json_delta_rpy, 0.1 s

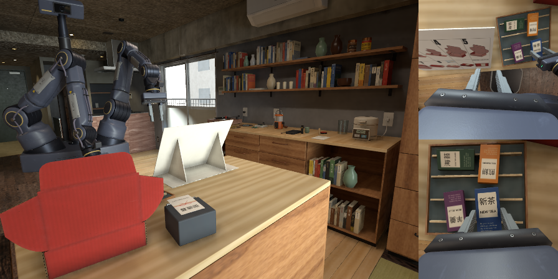R 412 58 859, 44 17 -88, 35 -94 0, 55. L 330 326 1097, 21 0 -98, 1 -100 0, 35. Base. Camera 1398 -37 1206, -84 51 -19, 52 85 -2

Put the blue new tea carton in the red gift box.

{"right": {"position": {"x": 0.0, "y": 0.1, "z": 1.2}, "grip": 0.45}}
